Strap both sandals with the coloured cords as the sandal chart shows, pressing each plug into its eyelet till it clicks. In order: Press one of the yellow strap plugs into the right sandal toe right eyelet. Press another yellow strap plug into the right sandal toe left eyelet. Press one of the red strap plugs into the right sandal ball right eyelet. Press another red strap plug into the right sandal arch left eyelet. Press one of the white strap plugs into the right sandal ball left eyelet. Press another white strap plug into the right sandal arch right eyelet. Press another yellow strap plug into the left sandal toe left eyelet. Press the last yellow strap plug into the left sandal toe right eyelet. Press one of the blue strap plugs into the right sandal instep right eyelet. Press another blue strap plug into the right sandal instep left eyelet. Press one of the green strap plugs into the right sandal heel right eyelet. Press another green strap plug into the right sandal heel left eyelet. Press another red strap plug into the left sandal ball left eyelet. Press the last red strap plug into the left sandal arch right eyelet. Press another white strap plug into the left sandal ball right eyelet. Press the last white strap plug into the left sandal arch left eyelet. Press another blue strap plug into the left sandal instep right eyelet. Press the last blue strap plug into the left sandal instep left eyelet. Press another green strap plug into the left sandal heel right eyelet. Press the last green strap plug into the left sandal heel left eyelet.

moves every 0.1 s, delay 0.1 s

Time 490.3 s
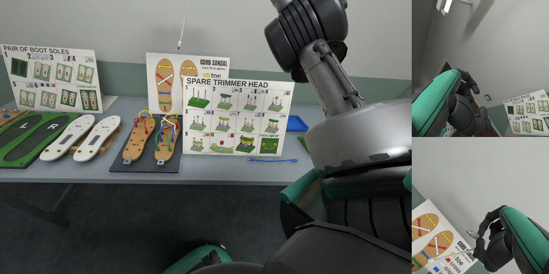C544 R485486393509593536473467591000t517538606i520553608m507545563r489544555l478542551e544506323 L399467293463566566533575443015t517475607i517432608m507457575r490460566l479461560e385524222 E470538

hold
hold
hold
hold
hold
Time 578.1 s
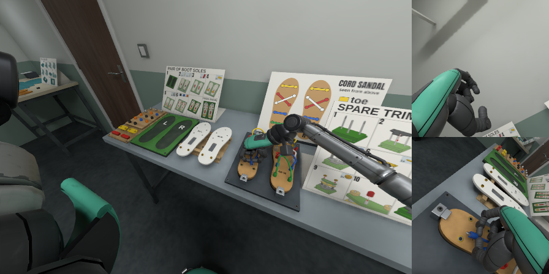C539 R541607342500600500410500544000t519536606i524551608m507543571r490540563l479539557e592559255 L501466350536566566469575442015t517474606i517432608m507457574r490460566l479461559e411509307 E528533

R504488498m500500497r500500497l500500498
R504492498m500500497l500500498
R502496499m500500497r500501497l500500498
Rt499509496m500500497l500501498
hold
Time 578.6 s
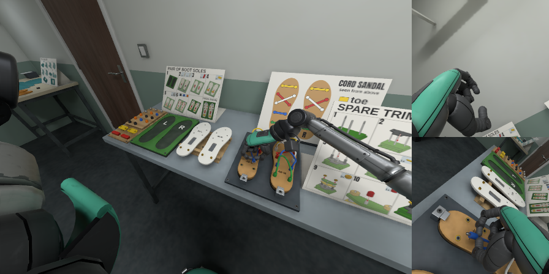C539 R542603341500600500410500544000t519536606i524551608m507543566r491540558l479540553e593558255 L501466350536566566469575442015t517474606i517432608m507457574r490460566l479461559e411509307 E528533

R500498500m500501498r499501499
R500489501502502498500l500501499e505492499
R499479501505503496500m500501499r499501499e510487497
R499480503510506494500r500501499
R498488504513508492500r500502499
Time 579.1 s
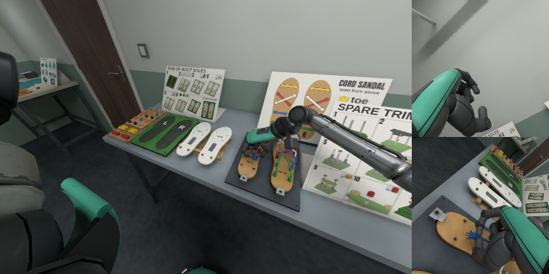C539 R542598342503600503411501546000t519537606i524551608m507544563r490541557l478541551e595555254 L501466350536566566469575442015t517474606i517432608m507457574r490460566l479461559e411509307 E528533

R498493504514508490500
R498495504514508490500
R498496504514509490500
R498497505514509490500
R497496505514509490500t500510495
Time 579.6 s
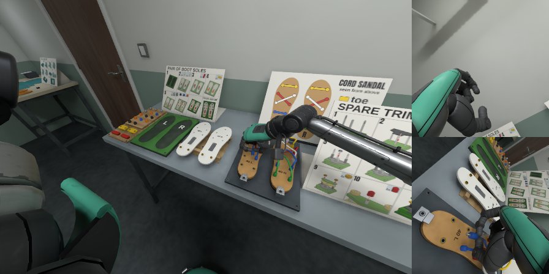C539 R542594345523594527420502560000t519537606i524552608m507545563r490543556l478541551e600552251 L501466350536566566469575442015t517474606i517432608m507457574r490460566l479461559e411509307 E528533

R498497505514509490500t500509495
R498497505515509490500t500510495
R498497505515509490500t500509495
R497497505515509490500t500511494i497491494
R497497506514509489500t500513493i497490493
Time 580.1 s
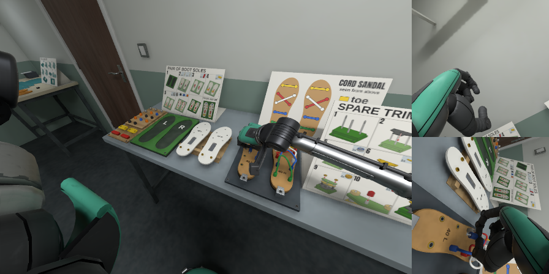C539 R542592348542580542430499572000t519537606i524552608m507545563r490543556l478541551e599553252 L501466350536566566469575442015t517474606i517432608m507457574r490460566l479461559e411509307 E528533

R498498506514509489500t501514492i499487491
R498497506514508490500t503516490i503485489
R498497506514508490500t503518489i504483488
R499498505513507491500t503519488i504483487e487504508
R499499504510506493500
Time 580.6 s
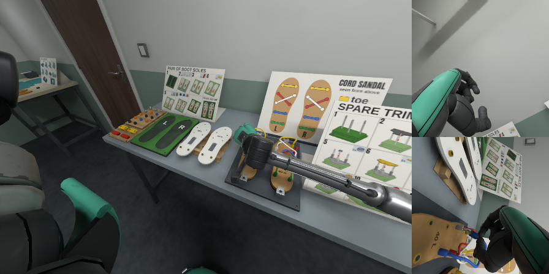C539 R541589352564557552442490581000t517537606i519552608m507545563r490543556l478541551e592558256 L501466350536566566469575442015t517474606i517432608m507457574r490460566l479461559e411509307 E528533

R499498503507505495500
R499499502504503497500t503517490i504484489
Rt503514492i503487491m500500501r500500501
Rt502511494i502489493m500500502l500500501
Rt502508496i502492495m500500503r500499502l500499502
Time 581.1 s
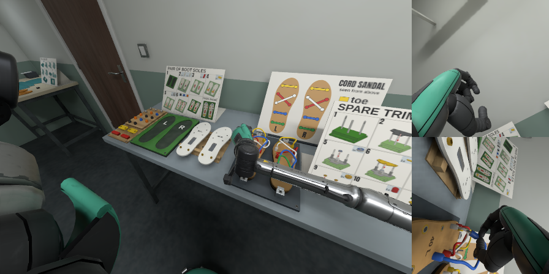C539 R542589354570548553447486583000t517537607i519552608m507545563r490543556l478541551e589559257 L501466350536566566469575442015t517474606i517432608m507457574r490460566l479461559e411509307 E528533

Rt501505498i501495497m500499503r500499503l501499503
Rm500499504r500499504l501499503
Rr500499503l501499503
Rm500500503r500499503
hold
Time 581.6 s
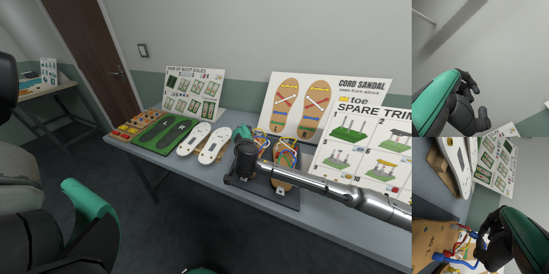C539 R542589354570548553446487583000t517537607i519552609m507543568r490542560l479540555e589559257 L501466350536566566469575442015t517474606i517432608m507457574r490460566l479461559e411509307 E528533

Rl500500501
Rm500500501
hold
hold
hold
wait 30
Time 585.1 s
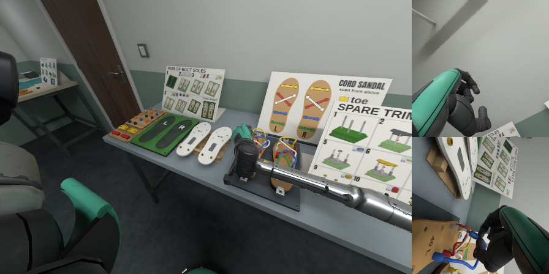C539 R542589354570548553446487583000t517537607i519552609m507544570r490541562l479540556e589559257 L501466350536566566469575442015t517474606i517432608m507457574r490460566l479461559e411509307 E528533

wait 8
R500505499500499498500
R499512499499498495500
R499518498498497493500
R498520498498497493500
R499518499498498494500
R499513499499498495500
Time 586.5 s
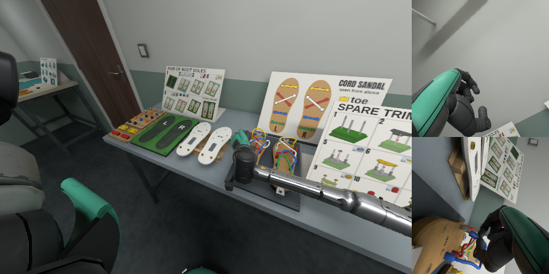C539 R541595353572543554443493582000t517537607i519552609m507544570r490541562l479540556e588560257 L501466350536566566469575442015t517474606i517432608m507457574r490460566l479461559e411509307 E528533

R500509499
R500506499
R500503499
R498503498t501506497
R498503497i501494496
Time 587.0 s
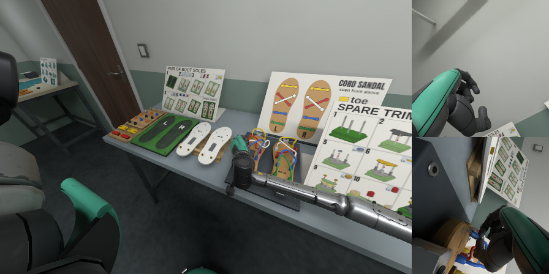C539 R541599353573541555441496581000t517537607i519552609m507544570r490541562l479540556e587562257 L501466350536566566469575442015t517474606i517432608m507457574r490460566l479461559e411509307 E528533

R497503496t501505498i501495497
R496504496
R495504496
R494504495
R493504494
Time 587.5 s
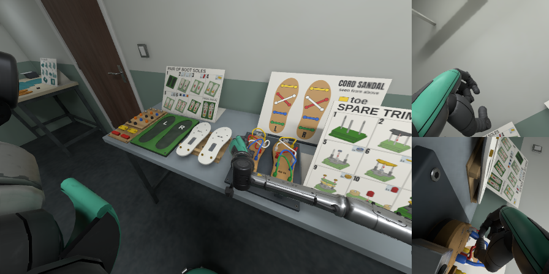C539 R540599352573540555441496581000t516537607i519553609m507544570r490541562l479540556e587562257 L501466350536566566469575442015t517474606i517432608m507457574r490460566l479461559e411509307 E528533

R493504494
R494505495
Rt503506497i501492495
R498504498
R500504499t504507497i502491494m500500499r500500499l500500499e500497501
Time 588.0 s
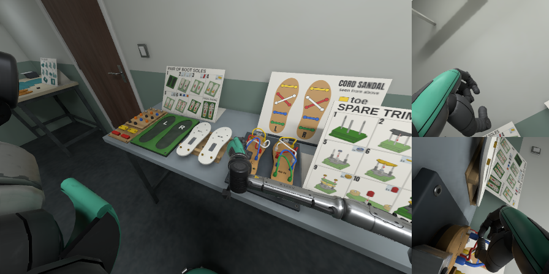C539 R538599350573540555441496581000t514538606i519554610m507544570r490541562l479540556e587563258 L501466350536566566469575442015t517474606i517432608m507457574r490460566l479461559e411509307 E528533

hold
Rt504508496i502490493m500500498
hold
Rt504509496i500489493r500501499l501501499
Rm500500499
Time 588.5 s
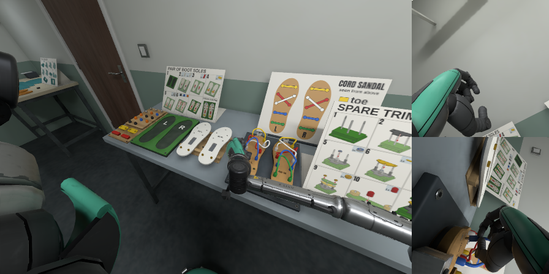C539 R537600350573541555441496580000t514538605i519553609m507544568r490541561l478540556e587562258 L501466350536566566469575442015t517474606i517432608m507457574r490460566l479461559e411509307 E528533

R501499500t505510495i503488492r500500498
R501496500t505511495l500500499
R501493501t505512494i503487491m500500499r500500499
R500491500m500501498r499501499l500500499
R499491500t504509496i502489493m500500497r499501498l500501498
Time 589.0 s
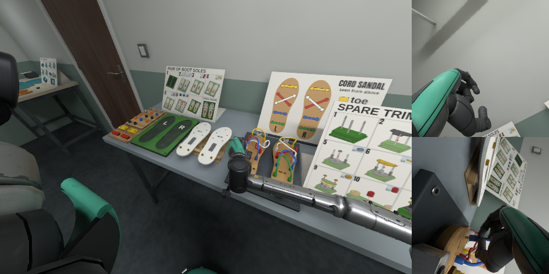C539 R538598350573541555441496581000t514538606i519553609m507544567r490541560l479540554e587562258 L501466350536566566469575442015t517474606i517432608m507457574r490460566l479461559e411509307 E528533

R499491500m500500497r500501498
R499494500m500501498r500501498l500501498
Rm500501498r500501498
hold
Rl500500499
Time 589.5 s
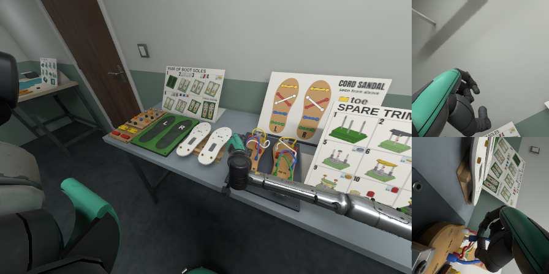C539 R537595350573541555441496581000t515538606i521553610m507545564r490543557l478542552e587560258 L501466350536566566469575442015t517474606i517432608m507457574r490460566l479461559e411509307 E528533

hold
R500501500501500502500
R499503500502500504500
R499505500504500506500
R499505500505500508500
R500505500504500507500
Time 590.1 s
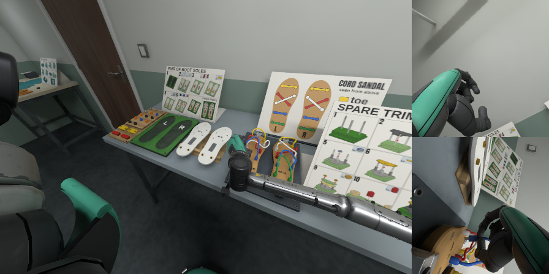C539 R537596350571543556441491580000t515538606i521553610m507545563r490543556l478542551e587562257 L501466350536566566469575442015t517474606i517432608m507457574r490460566l479461559e411509307 E528533

R500504501503500505500
R500502501502500503500
hold
hold
R500501499
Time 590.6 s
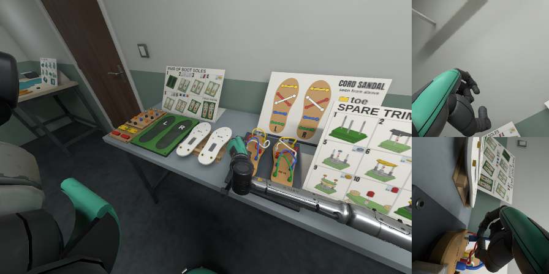C539 R537598351567546558443482580000t515538606i521553610m507545563r490543556l478542551e588565255 L501466350536566566469575442015t517474606i517432608m507457574r490460566l479461559e411509307 E528533

R500502499
R500503499
R500503499
R501504499
R501504499
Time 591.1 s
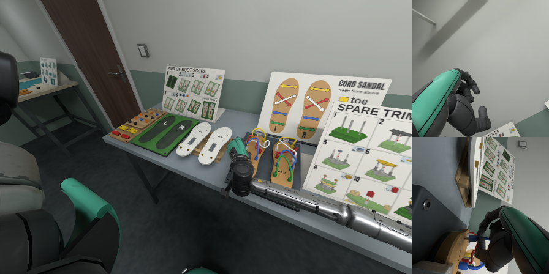C539 R537599350567546559442482580000t515538606i521553610m507545563r490543556l478542551e588565255 L501466350536566566469575442015t517474606i517432608m507457574r490460566l479461559e411509307 E528533

Rt504511494i501488491
Rt504513493i501486490
Rt505514492i502485489
Rt505516490i503483487
R501502500t506518489i504481485
